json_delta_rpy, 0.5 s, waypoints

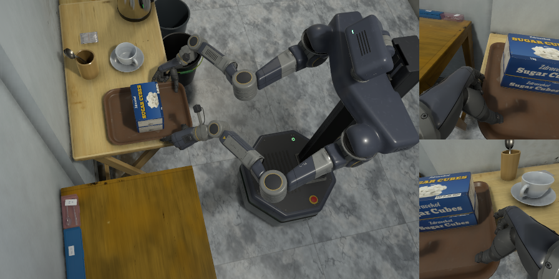R 641 -309 15, 22 60 -77, 92 -40 -4, 62, tips 15 -3 124, 13 104 123, 6 43 74, -10 40 66, -21 39 60. L 645 -91 16, 22 -60 -77, -92 -39 5, 61, tips 15 4 124, 11 -101 124, 6 -44 74, -10 -40 66, -21 -39 59. Camera 787 602 1487, -17 -39 -90, -97 22 9

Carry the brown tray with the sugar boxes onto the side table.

{"right": {"position": {"x": 1.7, "y": 12.8, "z": -0.6}, "rotation": {"roll": 0.3, "pitch": -4.5, "yaw": 2.9}, "grip": 0.49, "thumb": {"thumb_x": -0.1, "thumb_y": 0.0, "thumb_z": -0.3}, "index": {"index_x": 8.4, "index_y": -23.8, "index_z": 4.5}, "middle": {"middle_x": 0.0, "middle_y": 0.0, "middle_z": 0.1}, "ring": {"ring_x": -0.1, "ring_y": 0.1, "ring_z": -0.4}, "little": {"little_x": 0.4, "little_y": 0.1, "little_z": -0.4}}, "left": {"position": {"x": -3.6, "y": -13.1, "z": 1.6}, "rotation": {"roll": -0.5, "pitch": -4.4, "yaw": -2.4}, "grip": 0.48, "thumb": {"thumb_x": 0.0, "thumb_y": 0.8, "thumb_z": 0.1}, "index": {"index_x": 11.0, "index_y": 15.1, "index_z": 3.6}, "middle": {"middle_x": 0.0, "middle_y": 0.0, "middle_z": 0.1}, "ring": {"ring_x": 0.0, "ring_y": -0.1, "ring_z": -0.3}, "little": {"little_x": 0.3, "little_y": -0.1, "little_z": -0.3}}}
